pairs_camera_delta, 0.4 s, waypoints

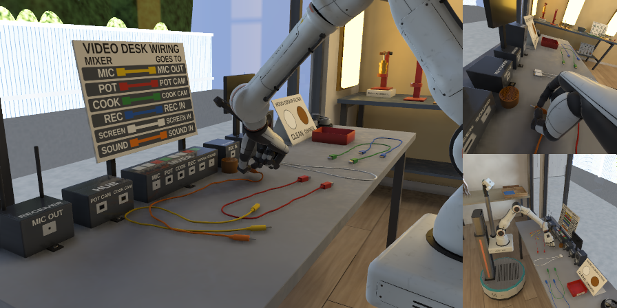R 59 54 1219, -25 84 49, 70 -19 69, 0, tips 27 52 155, 27 77 158, 10 64 88, -15 62 79, -32 60 72. Base. Camera 372, 0 -97 -25

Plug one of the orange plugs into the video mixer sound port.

position x=+7 y=+17 z=+4 rotation rx=-0.2 ry=+1.7 rz=+1.1 thumb thumb_x=+3 thumb_y=+10 thumb_z=-5 index index_x=+1 index_y=-9 index_z=-5 middle middle_x=+0 middle_y=+0 middle_z=+0 ring ring_x=+0 ring_y=+0 ring_z=-1 little little_x=+1 little_y=+0 little_z=+1 | base forward=+0 left=+0 turn_left=+0.0
